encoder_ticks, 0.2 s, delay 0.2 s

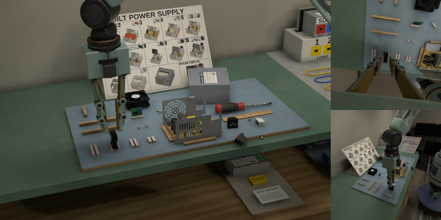R joints -30 37 104 0 40 57, 685 372 97, -1 -1 -100, -46 -89 1, 29. Torso joints 67. Base. Camera -385 1157 816, 65 -61 -46, -69 -72 -3
1710,2465,3231,2044,2502,2699,29,67,0,0,2048

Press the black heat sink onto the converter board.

1710,2476,3237,2044,2485,2700,9,67,0,0,2048
